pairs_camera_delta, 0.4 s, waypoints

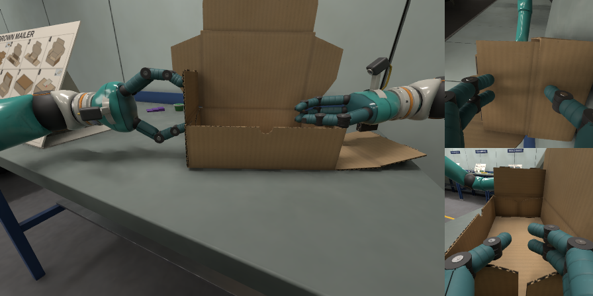R 161 -62 352, -99 12 9, 2 -46 89, 20, tips 0 -18 145, 12 19 146, -12 19 146. L -77 -78 334, 100 -4 -2, 5 93 37, 63, tips 0 41 145, 12 -39 147, -12 -39 147. Base. Head 4 22. Camera 153, 0 -93 -38

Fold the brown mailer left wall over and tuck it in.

R: position x=+1 y=+16 z=+6 rotation rx=-1.5 ry=-0.3 rz=+0.9 grip=+3 thumb thumb_x=+0 thumb_y=-2 thumb_z=+1 index index_x=+0 index_y=+0 index_z=+0 middle middle_x=+0 middle_y=+1 middle_z=+1 | L: position x=+15 y=+2 z=+1 rotation rx=+0.1 ry=-5.9 rz=+15.3 grip=-30 thumb thumb_x=+0 thumb_y=-15 thumb_z=-2 index index_x=+0 index_y=+13 index_z=-2 middle middle_x=+0 middle_y=+13 middle_z=-2 | base forward=+0 left=+0 turn_left=+0.0 | head pan=-0.1 tilt=-0.1
